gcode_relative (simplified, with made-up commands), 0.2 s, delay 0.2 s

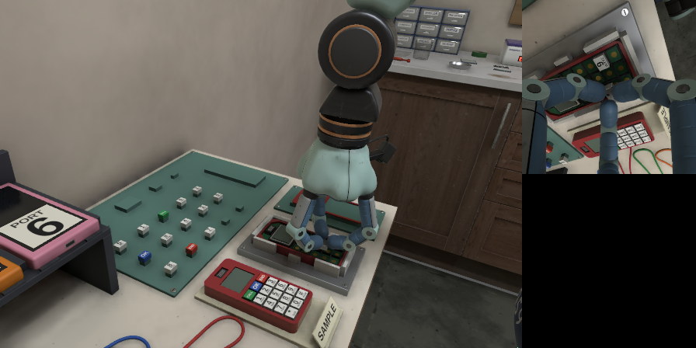R 320 16 34, 1 0 -100, -49 87 0, 9, tips 0 -12 133, 10 6 133, -11 6 133. Base. Camera 252 431 345, 33 -82 -46, -92 -40 6

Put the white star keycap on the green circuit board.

G91 G1 X-0.9 Y0.2 Z0.0 A0.0 B0.0 C0.0 S0.0
